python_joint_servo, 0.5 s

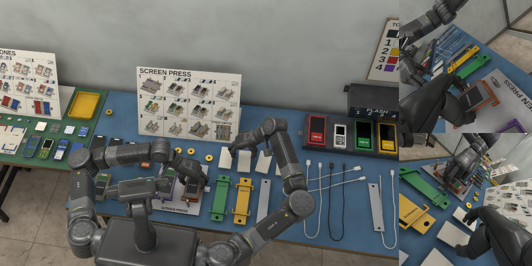R joints 89 45 -69 73 114 -86 -66, 549 -228 53, 0 2 -100, -6 100 2, 56, tips 15 12 124, 24 82 126, 6 82 125, -10 40 66, -21 39 60. L joints 86 25 -74 109 88 -65 -9, 402 -53 38, 0 -2 -100, -1 100 -2, 54, tips 15 -12 124, 24 -81 125, 6 -81 125, -10 -43 56, -22 -41 51. Torso joints 198. Base. Camera -438 -334 1635, 55 15 -82, 19 -98 -6
right.servo_j([1.549, 0.794, -1.202, 1.274, 1.997, -1.506, -1.152])
right.gripper.move(0.056)
right.move_thumb(0.015, 0.012, 0.124)
right.move_index(0.024, 0.082, 0.126)
right.move_middle(0.006, 0.082, 0.125)
right.move_ring(-0.010, 0.040, 0.066)
right.move_little(-0.021, 0.039, 0.060)
left.servo_j([1.508, 0.439, -1.300, 1.901, 1.542, -1.143, -0.151])
left.gripper.move(0.054)
left.move_thumb(0.015, -0.012, 0.124)
left.move_index(0.024, -0.081, 0.125)
left.move_middle(0.006, -0.081, 0.125)
left.move_ring(-0.010, -0.043, 0.056)
left.move_little(-0.022, -0.041, 0.051)
torso.move(0.198)
base.move(0.000, 0.000, 0.000)

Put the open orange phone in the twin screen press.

right.servo_j([1.549, 0.794, -1.202, 1.273, 1.997, -1.506, -1.152])
right.move_thumb(0.015, 0.011, 0.124)
left.servo_j([1.505, 0.446, -1.299, 1.904, 1.543, -1.143, -0.155])
left.gripper.move(0.040)
left.move_thumb(0.015, -0.021, 0.123)
left.move_index(0.024, -0.078, 0.125)
left.move_middle(0.006, -0.077, 0.125)
left.move_little(-0.021, -0.041, 0.051)
